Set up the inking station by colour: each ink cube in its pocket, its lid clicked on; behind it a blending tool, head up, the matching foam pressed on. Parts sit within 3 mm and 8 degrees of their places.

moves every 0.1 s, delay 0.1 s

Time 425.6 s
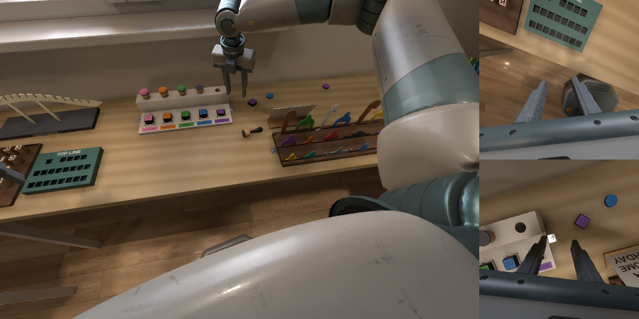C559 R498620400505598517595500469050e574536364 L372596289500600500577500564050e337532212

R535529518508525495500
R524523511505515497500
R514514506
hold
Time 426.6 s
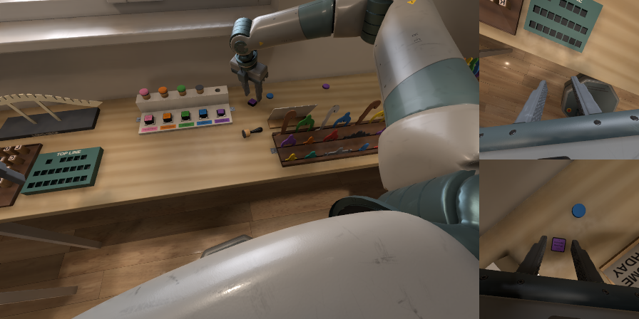C559 R513632409518596523579500439050e577541364 L372596289500600500577500564050e337532211

R501512499501501499500
R501516499
R500514499
R500510499
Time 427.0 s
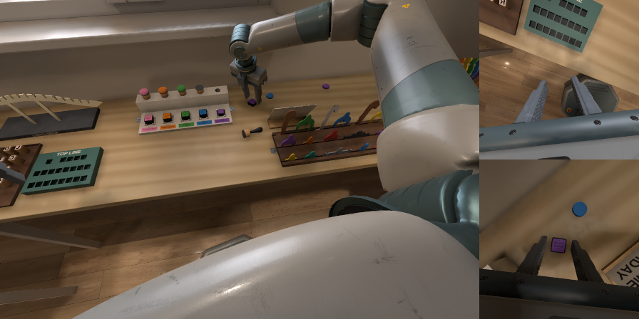C559 R513635409519595524579500438050e576542364 L372596289500600500577500564050e337532211

R501507499
hold
hold
hold
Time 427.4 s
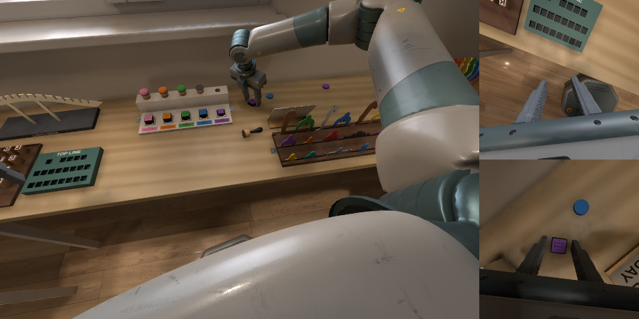C559 R513638409519595524579500438050e576544364 L372596289500600500577500564050e337532211

hold
R501499499500500500473
hold
hold
hold
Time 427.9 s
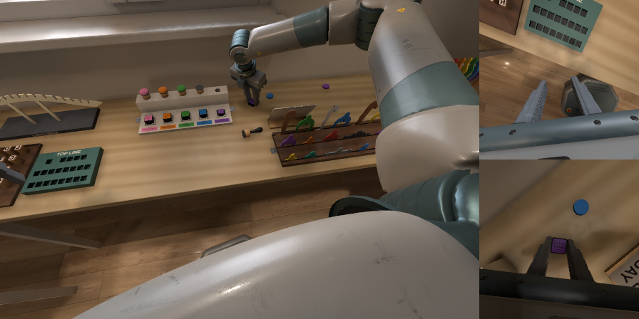C559 R513638409519595524579500438031e576544364 L372596289500600500577500564050e337532211

R500494500500499501500
R499486499
R494475497501493501490
R486467492501483500500
R472464485500473500500
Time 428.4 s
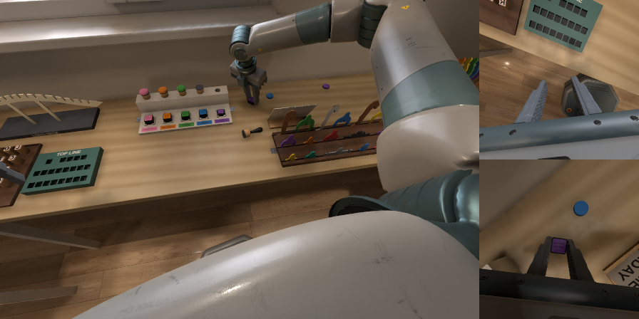C559 R513635408518595524580500440031e577542364 L372596289500600500577500564050e337532211

R459465478500466500500
R448475472499462500500e483483501
R442489468500460500500
R444502468499462500500
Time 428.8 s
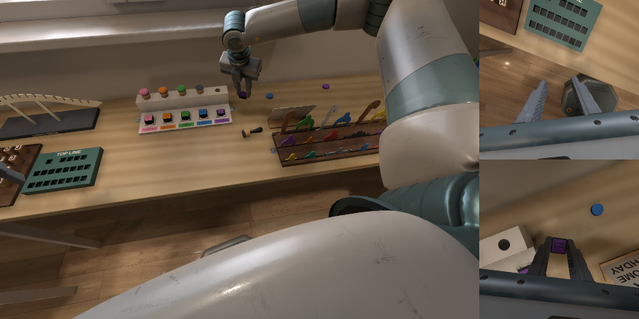C559 R501623402508595529596501471031e575536364 L372596289500600500577500564050e337532211

R451511472500466500500
R462513478500475500500
R475511484500485500500
R485507490
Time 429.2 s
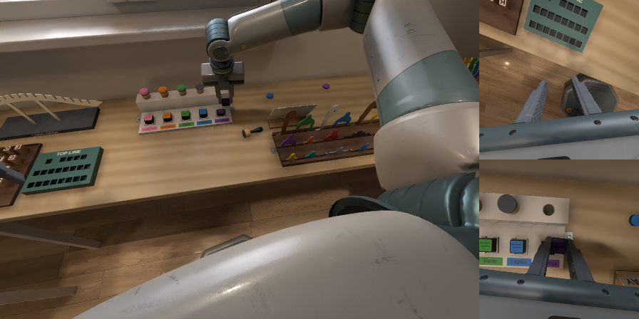C559 R484625393497595530599500512031e567536365 L372596289500600500577500564050e337532211

hold
R498501498
R501499499500500501500
R501499499
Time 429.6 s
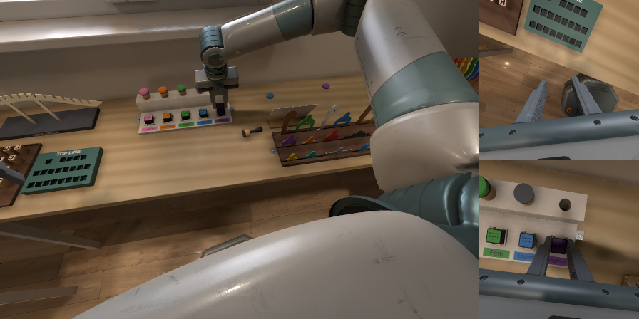C559 R480627390495595530599500517031e564537365 L372596289500600500577500564050e337532211

hold
R501500500
R501505499
R501509499
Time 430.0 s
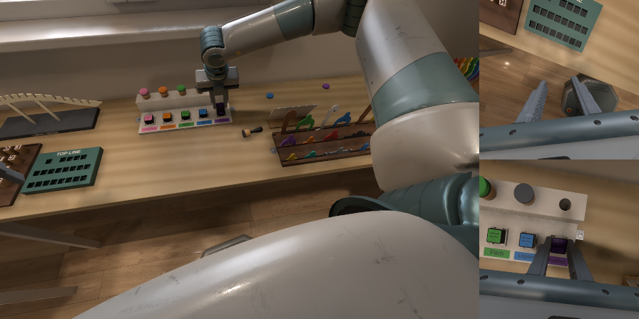C559 R479627390495595530598500517031e564537365 L372596289500600500577500564050e337532211

R501511499
R501510499
R502508499
R502506499
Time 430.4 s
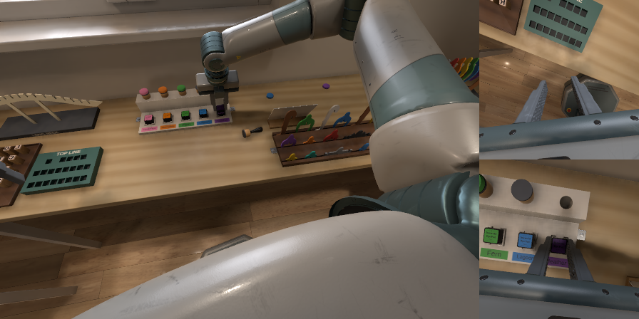C559 R479631390495595529598500517031e564539366 L372596289500600500577500564050e337532211

R501504500
R501503500
hold
hold
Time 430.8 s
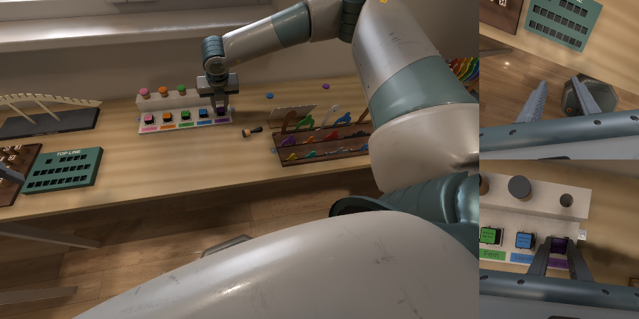C559 R479633390495595530598500517031e564541366 L372596289500600500577500564050e337532211

hold
R501500499500500500511
hold
hold
hold
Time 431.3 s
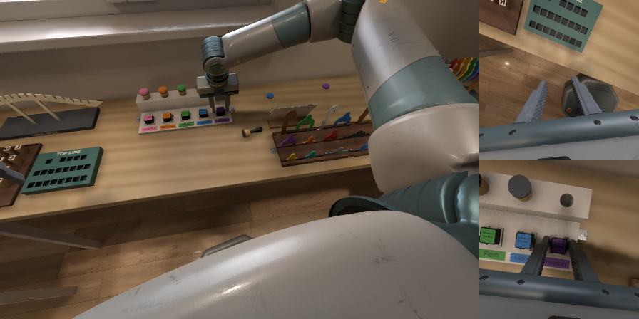C559 R479633390495595530598500517042e564541366 L372596289500600500577500564050e337532212

R502496499
R502492500
R501489501
R500488503
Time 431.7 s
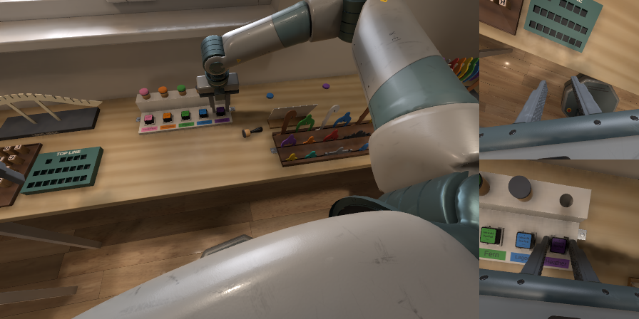C559 R480632390495595530598500517042e564540366 L372596289500600500577500564050e337532211

R500491504
hold
hold
hold
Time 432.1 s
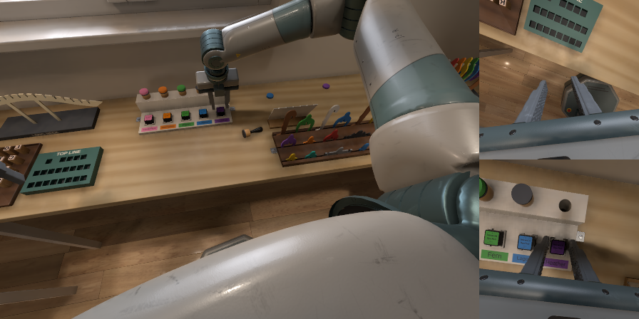C559 R479629391495595530599500517042e564539366 L372596289500600500577500564050e337532211

hold
R501499499500500500467
R501500499
R501502499
R501504500
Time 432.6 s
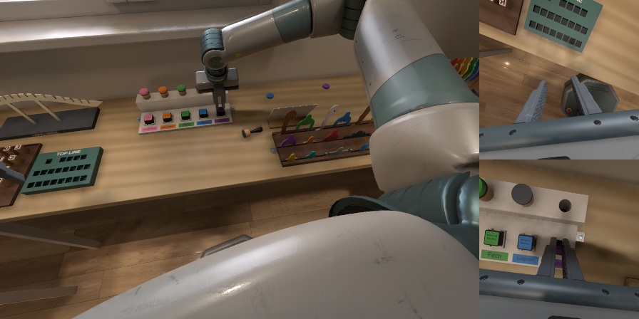C559 R479629391495595530598500517007e564539365 L372596289500600500577500564050e337532211

R501508500
R501510500
R501515499
R501519499
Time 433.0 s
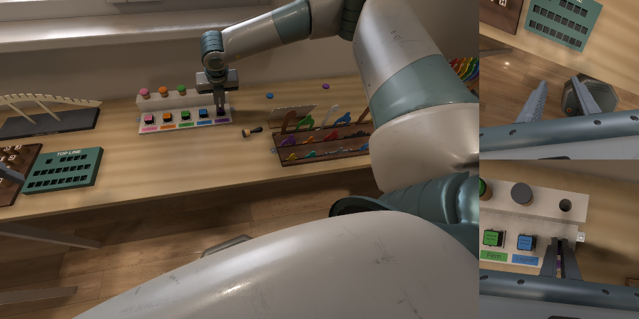C559 R479630392495595530599500517008e564540366 L372596289500600500577500564050e337532212

R501519500
R501518500
R501513500
R502507500e500499500
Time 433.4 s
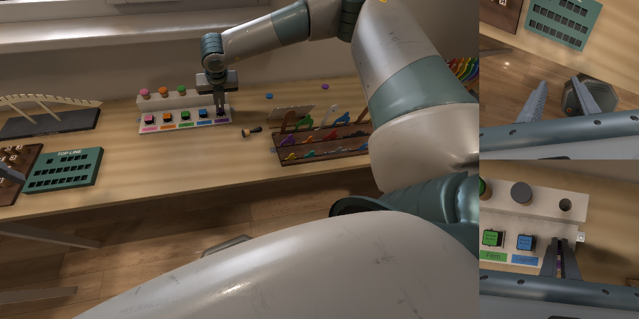C558 R479630393495595531599500517008e563540367 L372596290500600500577500564050e337532213

R501501500e499498500
R501496499e499496500
R501495499e500498500
R501495499e500499500
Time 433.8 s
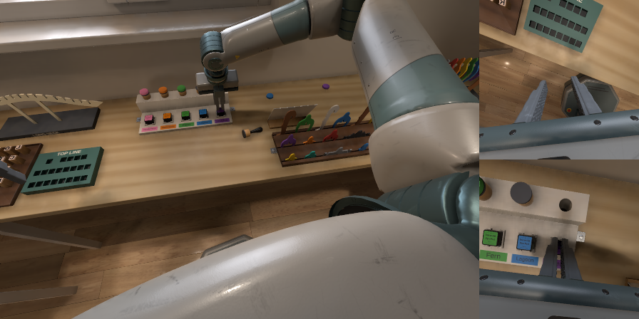C559 R479630392495595529598500517007e563539366 L372596289500600500577500564050e337532212

Re500500500
hold
hold
hold
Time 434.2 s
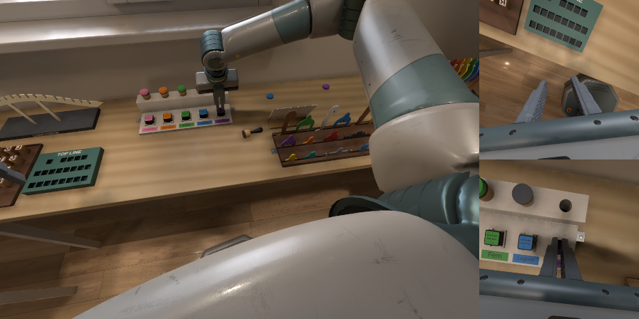C559 R479630391495595530599500517008e564539366 L372596289500600500577500564050e337532212

hold
R505492502500500500540
R511485505500500500540
R525480512500500500525
R539482519
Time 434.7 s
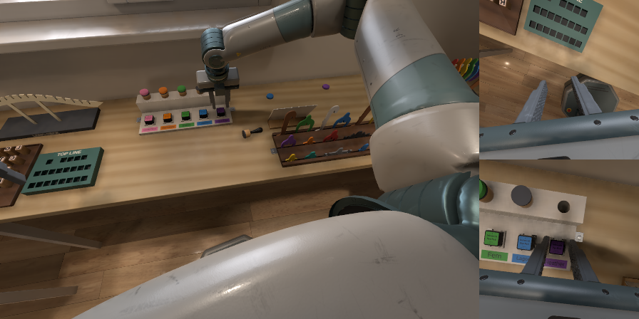C559 R481628392495595530598500517048e565538365 L372596289500600500577500564050e337532211

R554485528
R562489533e551497488
R567494535e552501486
R569500535e549504485
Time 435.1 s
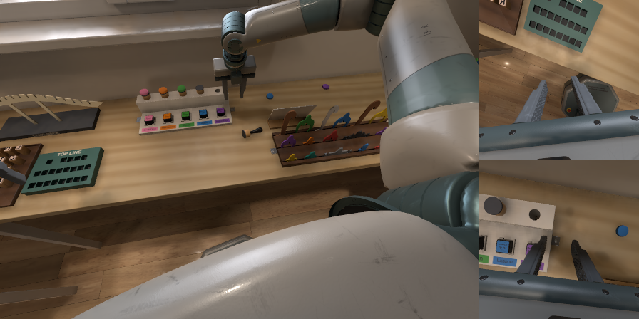C559 R495623400495595529598500517050e579536363 L372596289500600500577500564050e337532211

R568510535e546511485
R566518533e540515486
R558523529e530516489
R548523524
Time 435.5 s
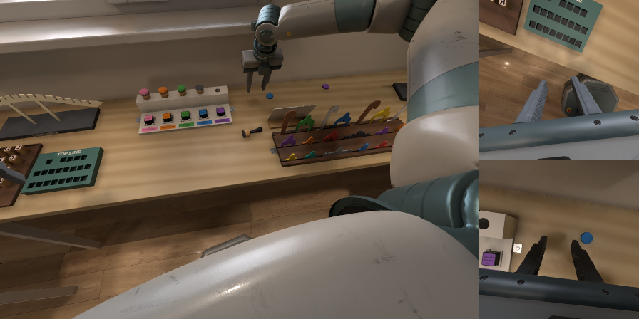C559 R517625412495596529598500517050e596538358 L372596289500600500577500564050e337532211

R534518517
R522513511
R511506506
R505502502
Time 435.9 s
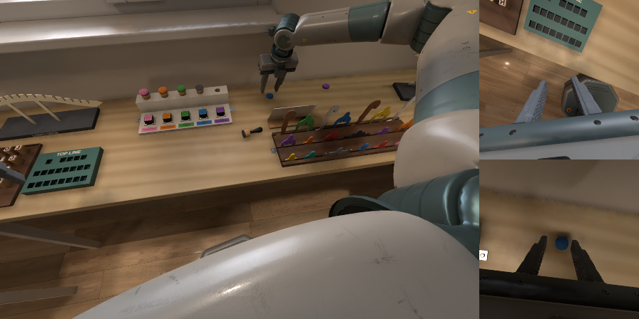C559 R531631419495596529598500517050e603542355 L372596289500600500577500564050e337532211

hold
hold
hold
R500506499
R500512499500501500500
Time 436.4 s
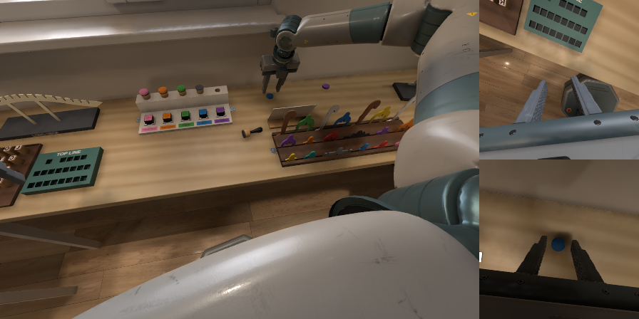C559 R532632420495595529598500517050e603543354 L372596289500600500577500564050e337532211

R500516499
R500514500
R500510500
R500506499
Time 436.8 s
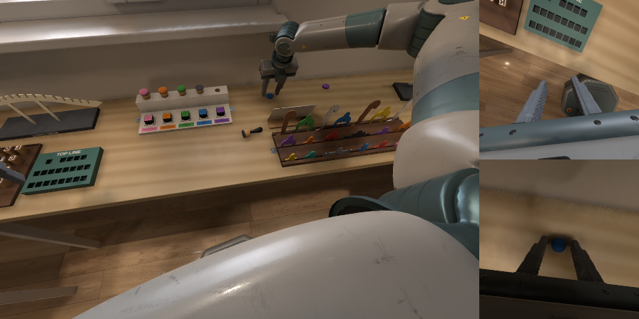C559 R532637420495595529599500516050e602545355 L372596289500600500577500564050e337532211

hold
hold
R501500499
hold
hold
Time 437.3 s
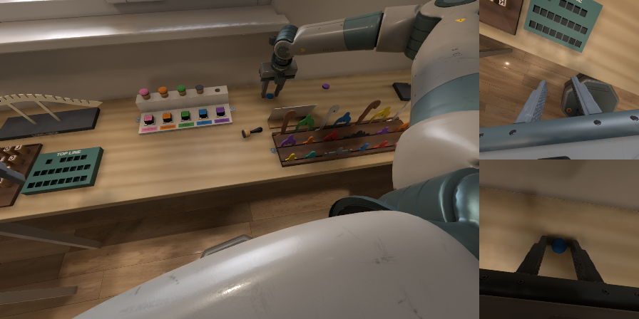C559 R532638420495595530599500516050e602546355 L372596289500600500577500564050e337532212

R501500499499500500476
hold
hold
hold
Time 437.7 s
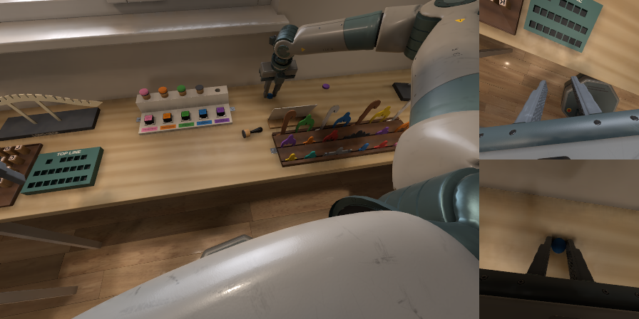C559 R532638420495596529599500516030e602546355 L372596289500600500577500564050e337532212

R500495500
R499487499
R493474499
R483462496
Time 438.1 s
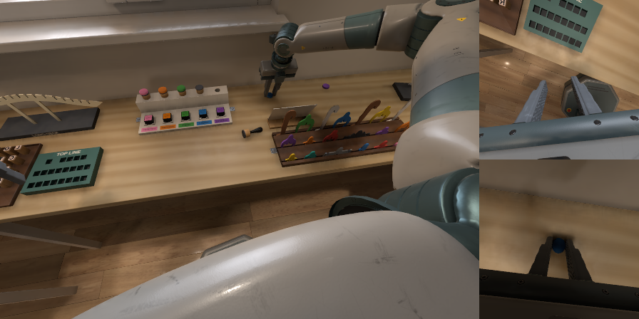C559 R532636420495596529599500516027e602545355 L372596289500600500577500564050e337532211

R470454494
R459449492e473472509
R450449491
R444453489
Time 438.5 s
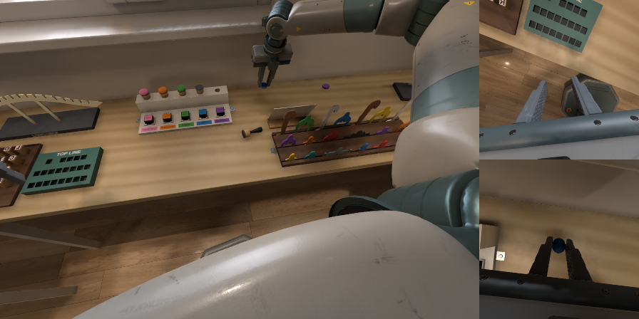C559 R521622418495596529599500516027e598539356 L372596289500600500577500564050e337532211

R438462488500499500500
R433473487
R429485487
R427494486e437494512
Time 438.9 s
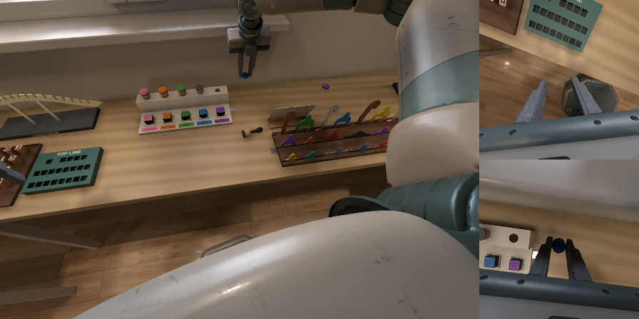C559 R501610415495596529599500517027e583531361 L372596289500600500577500564050e337532212

R427501486
R427504486
R432506486
R440507488
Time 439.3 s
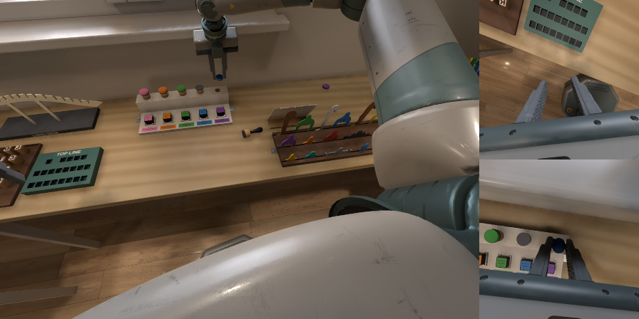C559 R476610410495596528599500517027e562529364 L372596289500600500577500564050e337532211

R454506490
R468504493
R482502496
hold
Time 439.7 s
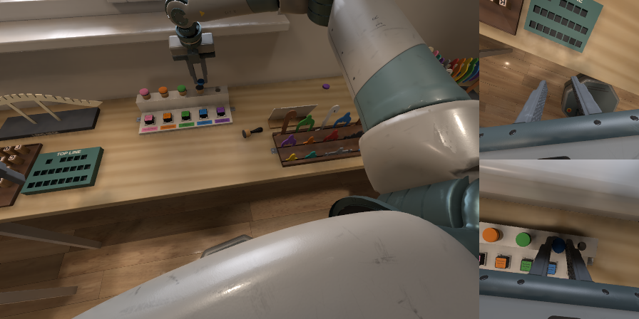C559 R461612407495596529599500517027e546532364 L372596289500600500577500564050e338532211

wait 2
R501499499
hold
R501500499
R501504500
R501508500
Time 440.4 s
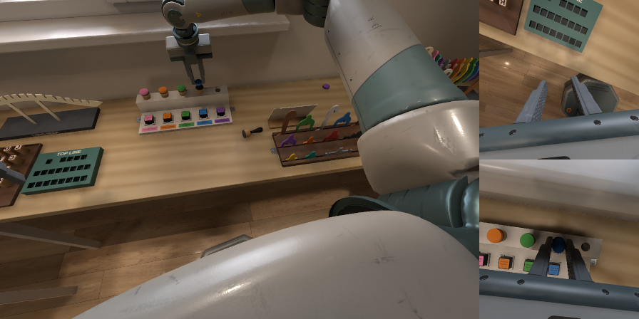C559 R459612407495596529599500517027e543532364 L372596289500600500577500564050e337532211

R501510500
R501509500
R501506499
R501504499
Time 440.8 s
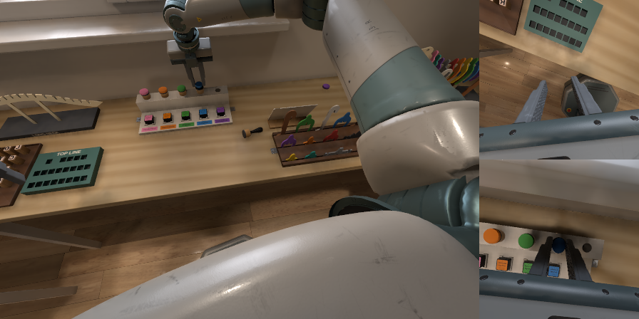C559 R459615407495596529599500517027e543534365 L372596289500600500577500564050e337532211

hold
hold
hold
hold
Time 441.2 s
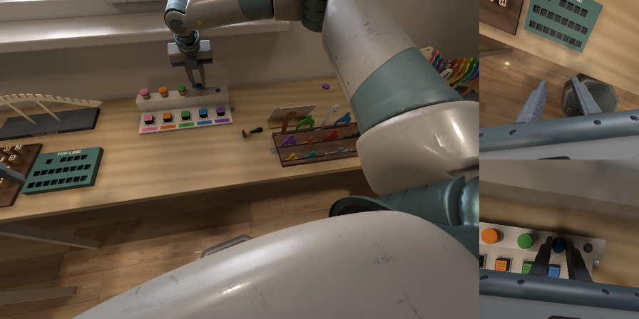C559 R459616407495596529599500517027e543534365 L372596289500600500577500564050e337532211

R501499500500500500512
hold
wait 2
R502497499
R502494499
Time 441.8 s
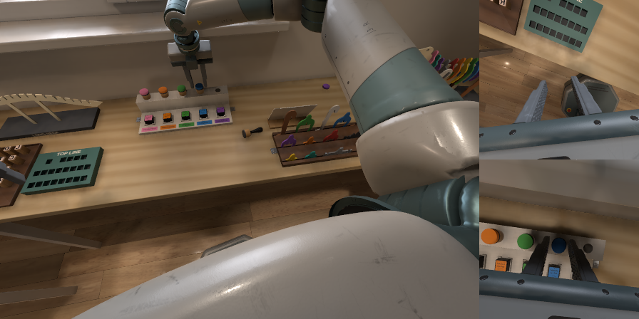C559 R459617407495596529599500517039e543535365 L372596289500600500577500564050e337532211

R501491501
R500490503
R500492504
hold
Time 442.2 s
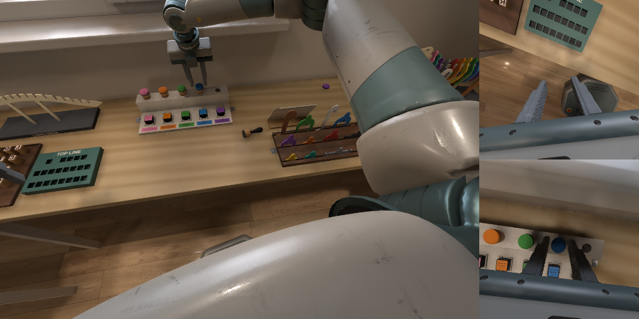C559 R459614407495596529599500517039e543534365 L372596289500600500577500564050e337532211

hold
hold
R501499499500500501469
R501500499
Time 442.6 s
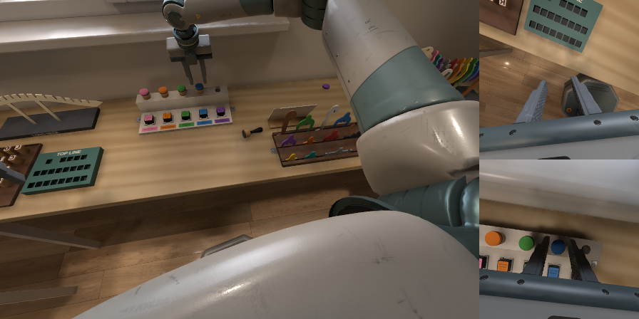C559 R459613408495596529599500517039e543533364 L372596289500600500577500564050e337532211

R501503499
R501506500
R501509500
R501509500
